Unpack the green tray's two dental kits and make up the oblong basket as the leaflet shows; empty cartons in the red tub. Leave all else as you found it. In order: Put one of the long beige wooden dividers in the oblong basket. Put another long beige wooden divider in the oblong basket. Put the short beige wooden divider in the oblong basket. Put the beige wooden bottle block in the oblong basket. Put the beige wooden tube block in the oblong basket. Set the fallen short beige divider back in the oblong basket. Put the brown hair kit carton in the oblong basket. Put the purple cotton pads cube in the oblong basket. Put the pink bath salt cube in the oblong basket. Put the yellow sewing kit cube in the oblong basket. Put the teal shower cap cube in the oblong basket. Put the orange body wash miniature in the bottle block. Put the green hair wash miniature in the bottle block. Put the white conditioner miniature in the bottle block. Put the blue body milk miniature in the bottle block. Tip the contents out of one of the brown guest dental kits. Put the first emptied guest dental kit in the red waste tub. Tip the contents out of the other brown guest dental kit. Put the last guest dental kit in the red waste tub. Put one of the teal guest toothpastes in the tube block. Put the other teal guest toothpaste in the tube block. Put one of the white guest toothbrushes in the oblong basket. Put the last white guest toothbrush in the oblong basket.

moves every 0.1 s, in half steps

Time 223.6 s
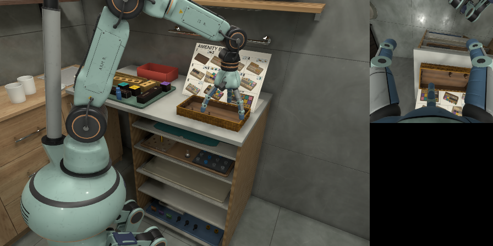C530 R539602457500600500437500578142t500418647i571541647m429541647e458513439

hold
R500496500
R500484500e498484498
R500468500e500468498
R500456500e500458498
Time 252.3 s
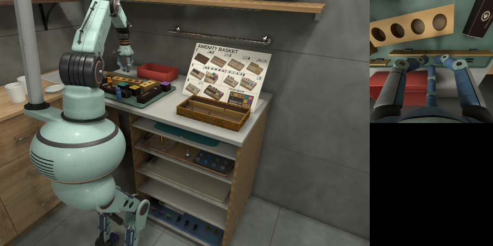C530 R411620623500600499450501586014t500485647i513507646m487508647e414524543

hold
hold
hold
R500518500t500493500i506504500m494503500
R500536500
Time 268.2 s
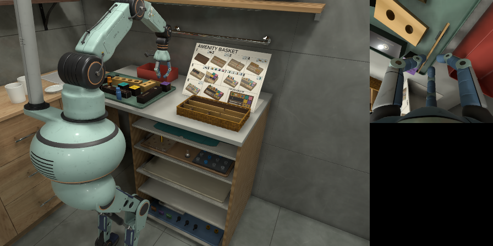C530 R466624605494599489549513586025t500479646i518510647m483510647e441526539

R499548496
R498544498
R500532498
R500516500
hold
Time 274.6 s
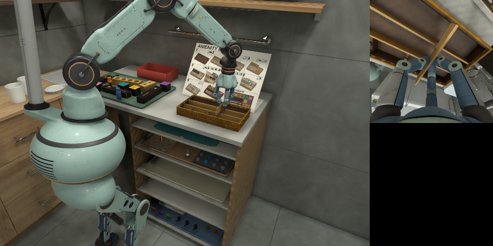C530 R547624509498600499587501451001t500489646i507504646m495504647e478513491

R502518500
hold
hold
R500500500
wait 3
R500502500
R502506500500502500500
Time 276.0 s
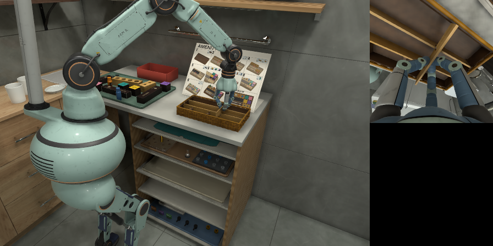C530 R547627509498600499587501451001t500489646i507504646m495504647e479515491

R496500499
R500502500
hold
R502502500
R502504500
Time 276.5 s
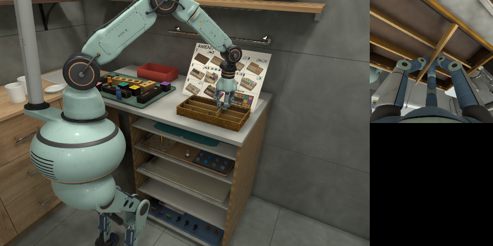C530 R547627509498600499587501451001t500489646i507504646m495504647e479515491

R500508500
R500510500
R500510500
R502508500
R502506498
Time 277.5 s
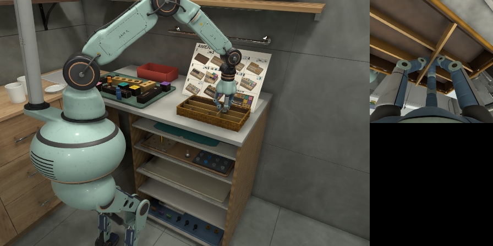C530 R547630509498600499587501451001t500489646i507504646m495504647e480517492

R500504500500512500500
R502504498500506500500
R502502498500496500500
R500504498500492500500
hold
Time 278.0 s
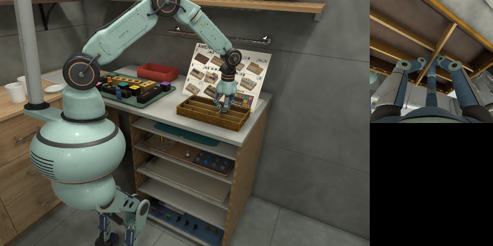C530 R547630509498600499587501451000t500488646i507503646m496503646e481517492

R500500500500500500500
hold
hold
hold
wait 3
R498498498502500502500
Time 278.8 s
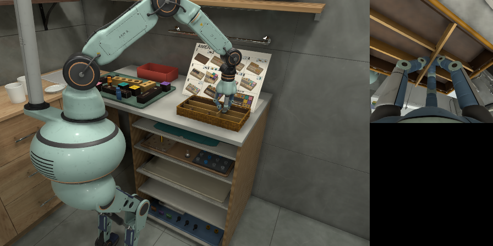C530 R547630509498600499587501451000t500488646i507503646m496503646e481517492

hold
R498500498
R496502499
R498502500500496500500
R502502498500490500500
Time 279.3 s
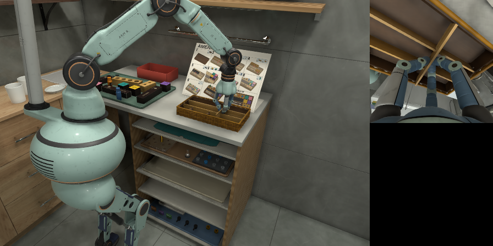C530 R547630509497600499588502452000t500488646i507504646m496503646e481517492

R505502497500498500500
R505502497500510500500
R500502500500514500500
R498502502500512500500
R498502502500502500500
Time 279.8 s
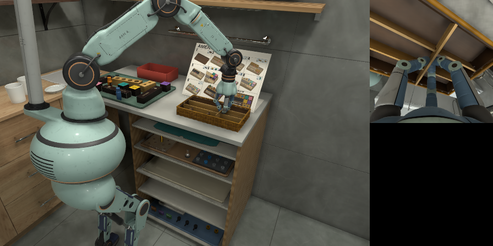C530 R547631509497600499585502447000t500488646i507503646m495503646e481517491

R498502502500492500500
R500502500500492500500
hold
R502504498
R500504500
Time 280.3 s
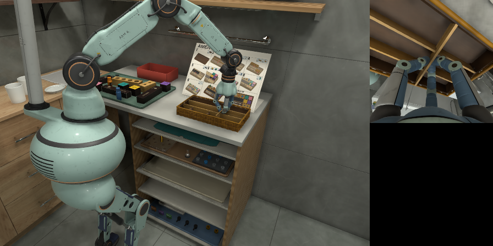C530 R547632509497600499587502450000t500488646i507503646m495503646e481518492

R500502500
hold
hold
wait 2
Rt500506497i493496496m507496496
Rt500501500i499500500m501500500
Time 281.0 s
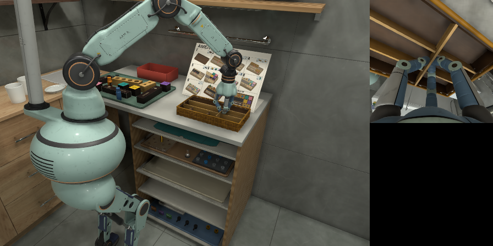C530 R547632509497600499587502450001t500488647i507504646m495504647e481518492

Rt500498500i502501500m498501500
Rt500497500i503501500m497501500
Rm498501499
hold
hold
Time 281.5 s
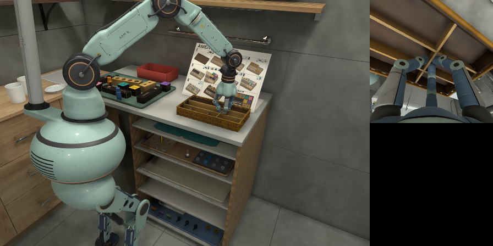C530 R547632509497600499587502450007t500485647i510505646m492505646e481518492

Rt500502500
hold
hold
hold
R500484500
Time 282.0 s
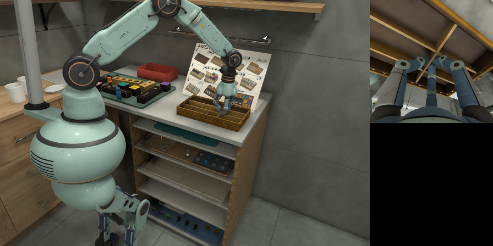C530 R547631509497600499587502450007t500486647i510505647m492505646e481518492

R493466505500498500500t500501499
R473454518500490500500
R450452537500480500500
R423466557500470500500
R405482569502464500500
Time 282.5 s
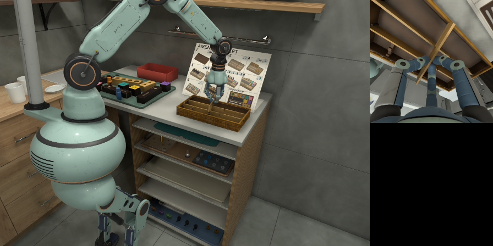C530 R534621518498600499594502466007t500487646i510505647m492506646e472508494

R398490574502462502500t500501500
R394492575502462502500
R394494577502460500500
R396494578502460500500
R396494576500460502500
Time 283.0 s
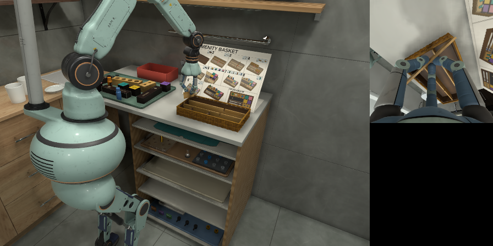C530 R506619539499600499600501503008t500485647i507509646m492506646e455499501

R396494576500460502500i502497499
R396492578502460502500t500505498i504497500
R398494574502462500500t500502499i504499500m497501500
R398494574502462500500t500499500i502501501
R398494576502460502500
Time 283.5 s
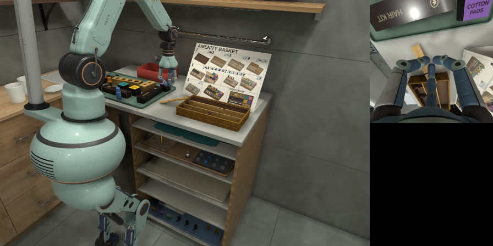C530 R477617560499600499592501539009t500487646i511506646m490506646e442496508

R396492576502460502500
R398494576502462502500
R400494576502462500500
R396494576502460500500
R396494576502460502500
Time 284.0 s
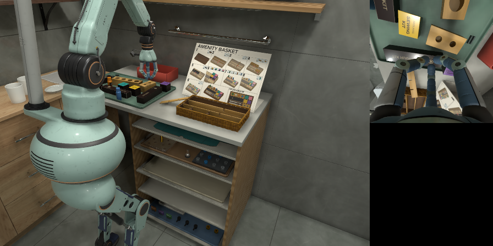C530 R448615580500600499571500570010t500486646i512506647m489507647e431497516

R398494576502462502500
R400496574502462500500
R405500571502464500500
R412506564500466502500
R423510557500470502500
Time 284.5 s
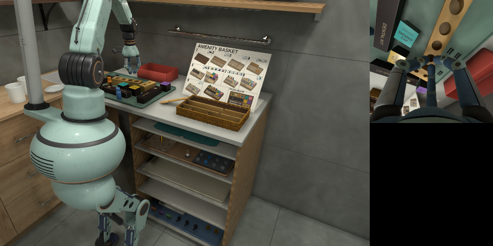C530 R424615598500600499545501589010t500486646i512506647m489507647e421504527

R443510542502478500500
R459508530502484500500
R478504515
hold
hold
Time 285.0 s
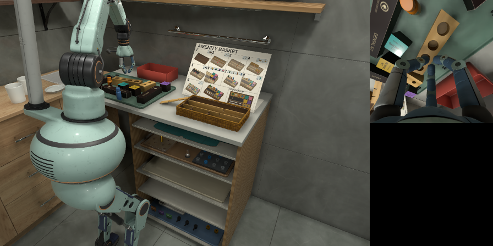C530 R415617605500600500534500594010t500486646i512506647m489507647e416508531

hold
hold
Rt500494500i505503500m494503500
Rt500482500i516509500m484509500
Rt500477500i525515500m475515500
Rt500473500i527516500m473516500
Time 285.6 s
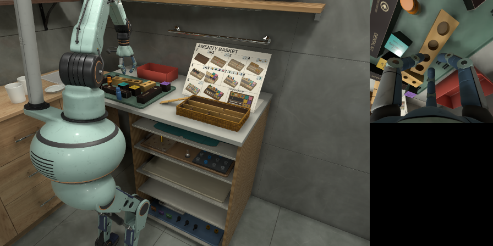C530 R415617605500600500534500594041t500471647i525514647m476514647e416508531

Rt500479500m481511500
hold
Rt500495500
hold
hold
hold
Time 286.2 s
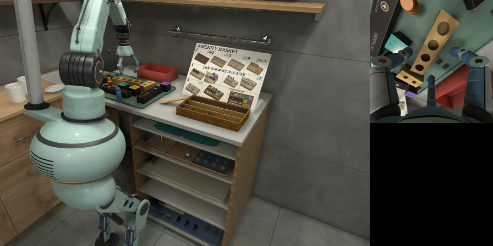C530 R415617605500600500534500594084t500450647i543525647m457525647e416508531

R500518500
R502536502
R502546502
R500550500
R500542500
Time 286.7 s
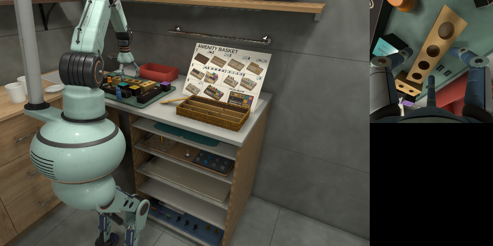C530 R415627605500600500534500594084t500450647i543525647m457525647e417512535

R500530500
R500516500
hold
hold
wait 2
Rt500512500i490494500m510494500
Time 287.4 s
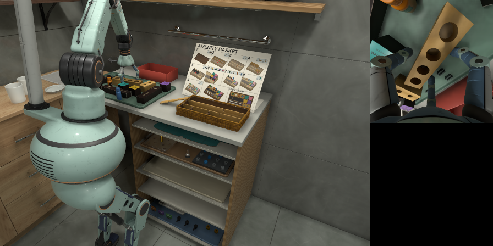C530 R415630605500600500534500594084t500450647i543525647m457525647e417514537

hold
Rt500512500i490494500m510494500
Rt500501500i499499500m501499500
Rt500504499i496497499m504497499
Rt500508497i491494497m509493497
Rt500511497i488492496m512491496
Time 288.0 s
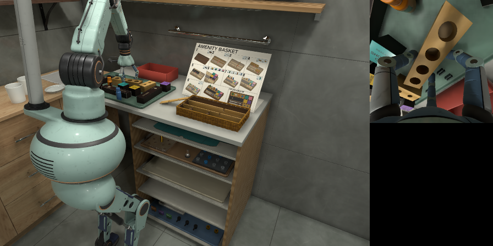C530 R415630605500600500534500594061t500461647i533520646m467520646e417514537

Ri491492497
Rt500515497i492491498m509491498
Ri495491498m506491498
Rt500513497i495490498m505490498
hold
Ri496489498m504489498
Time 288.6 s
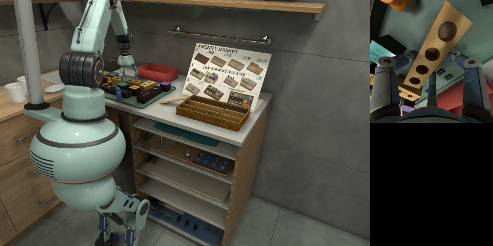C530 R415630605500600500534500594055t500461647i528519645m473519645e417514537

R502488498
R507468497
R518446488t500514496i497490498m502490498
R535428479
R562438463500502500500
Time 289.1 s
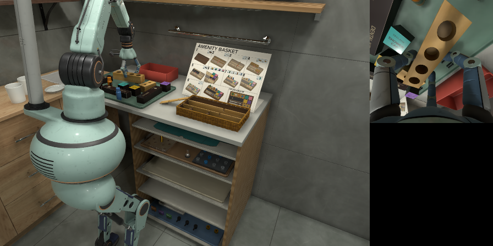C530 R419620603500600500534500594055t500460647i528518645m472518646e419508531

R588468448500504500500t500515497i491493497m509493497
R604492439500504500500
R609500435498504500500
R611500435498504500500
R609498435498506500500i495491498m504491498
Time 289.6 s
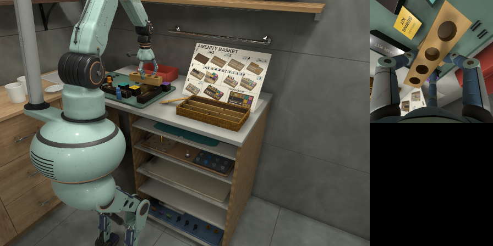C530 R450616585499600500538500592051t500461647i525519645m476519645e430500520

R607498435
R611500433498504498500
R609500435500504498500
R609500435500504500500i497490498m504490498
R611498435498504500500
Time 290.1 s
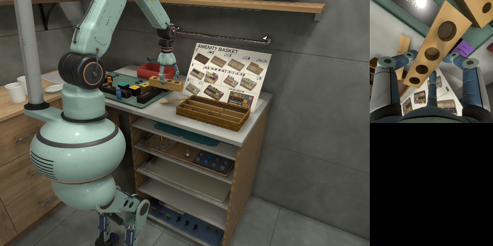C530 R480616566499600501542500591051t500461647i525518645m475518645e441498512

R611500435498506498500
R609500435i494493497m505493497
R611500435498504498500
R611498435498504498500
R609500435500504500500
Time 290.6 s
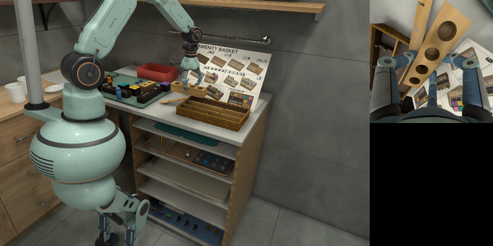C530 R510616548499600500546500589051t500461647i524519645m476519645e454501506

R604502439500504500500
R600504442498504498500
R580504453498504498500
R558506464
R533506481500502498500
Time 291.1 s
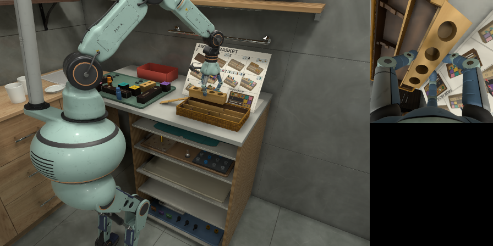C530 R532618535499600500548500588050t500461647i524519644m476519645e467508502

R513502494
R502498500
hold
hold
R500500500
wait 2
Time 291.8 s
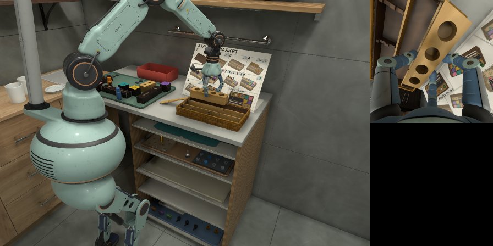C530 R533618535500600500549500587050t500461647i524519644m476519645e468508501

hold
R500500500
R500506502
R500510502
R500510502498500502500
R500510502
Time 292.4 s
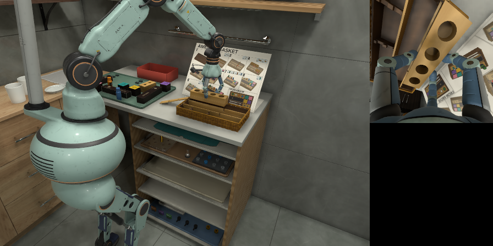C530 R533620535499600499549501587050t500461647i524519644m476519645e469510502

R499510504
R498508502
R498508500
R500508498
R502508498i496492498m504492498
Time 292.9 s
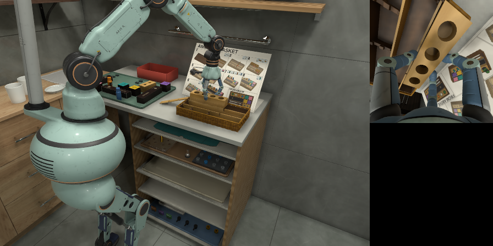C530 R533623536499600499549501587050t500461647i524519644m476519645e470511503

R504508499
R502508498
R500508498
R500508500
R500508500
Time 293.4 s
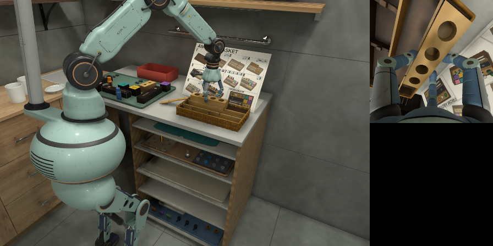C530 R533625535499600499549501587050t500461647i524519645m476519645e471512503

R500508500
R500506500
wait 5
R500500500t500508498i498495499m502496499
Rt500501500i500499500m500499500
Rt500498500i502501500m498501500
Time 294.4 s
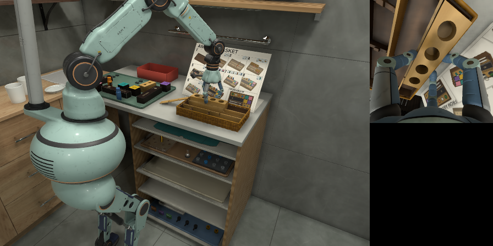C530 R533627536499600499549501587052t500459647i524519645m476519645e471513503

Rt500496500i503502500m496502500
Rt500492500i511505501m488505501
Rt500494499i513504501m487504501
Rt500498499i511503501m489503501
Ri507501501m492501501
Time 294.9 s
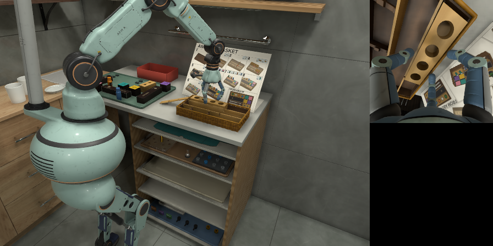C530 R533626536499600499549501587074t500453646i537523646m463523646e471513503

Rt500501500m494501501
Rm495501501
Ri502500500m495501501
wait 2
R498488502t500497500i503502500m493503500
R491476505500504500500
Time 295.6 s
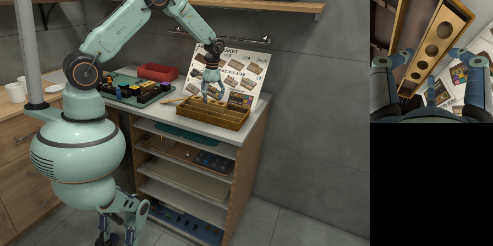C530 R533625536500600499549501587082t500452646i541524646m455525647e471512503

R469472520500518500500t500497500m498501500
R444476534500532500500m502500500
R424484549500544500500i501500500
R409492557500554500500
R402496558500556500500
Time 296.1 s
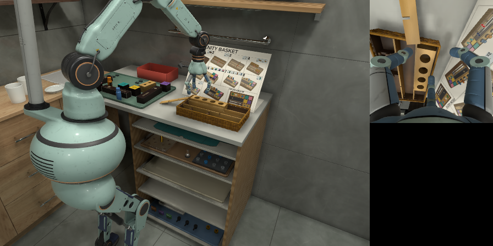C530 R514620548500600499578500562084t500450646i543525646m456525647e460505506

R400494562500558500500
R402494560500558500500
R400496560500558502500
R400496560500558502500
R402496560502558500500
